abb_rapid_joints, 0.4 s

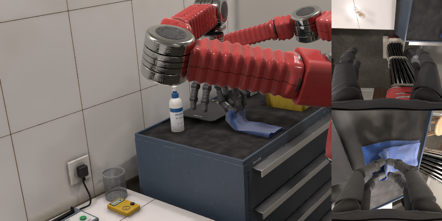R joints 94 19 -110 51 -65 96 31, 575 -199 68, -37 -1 -93, -93 3 37, 0, tips 18 -9 146, 18 6 146, -18 8 146, -18 -9 147. L joints 109 45 -89 119 -73 96 -15, 398 165 234, 0 0 -100, 0 -100 0, 126, tips 18 74 147, 18 -74 147, -18 -74 147, -18 74 147. Torso joints 539. Camera -348 1178 629, 64 -70 -32, -75 -65 -8
T_ROB_R: MoveAbsJ [94.0,18.9,-110.5,50.8,-65.0,96.0,30.8], vmax, fine, tool0;
T_ROB_R: g_MoveTo 0.0;
T_ROB_R: Set_thumb [18.4,-9.5,146.4];
T_ROB_R: Set_index [18.4,6.1,146.2];
T_ROB_R: Set_middle [-18.4,7.6,145.6];
T_ROB_R: Set_ring [-18.4,-9.4,146.6];
T_ROB_L: MoveAbsJ [108.6,44.9,-89.0,118.8,-72.6,95.6,-15.1], vmax, fine, tool0;
T_ROB_L: g_MoveTo 126.1;
T_ROB_L: Set_thumb [18.4,74.0,146.6];
T_ROB_L: Set_index [18.4,-74.1,146.5];
T_ROB_L: Set_middle [-18.4,-74.1,146.5];
T_ROB_L: Set_ring [-18.4,74.1,146.5];
Set_torso [539.2];

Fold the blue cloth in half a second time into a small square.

T_ROB_R: MoveAbsJ [87.6,9.6,-111.2,30.2,-65.6,99.1,21.1], vmax, fine, tool0;
T_ROB_R: g_MoveTo 0.5;
T_ROB_R: Set_thumb [18.4,16.1,132.2];
T_ROB_R: Set_index [18.4,-27.1,123.6];
T_ROB_R: Set_middle [-18.4,-24.3,125.5];
T_ROB_R: Set_ring [-18.4,25.5,124.2];
T_ROB_L: MoveAbsJ [108.6,44.8,-89.0,118.8,-72.5,95.6,-15.0], vmax, fine, tool0;
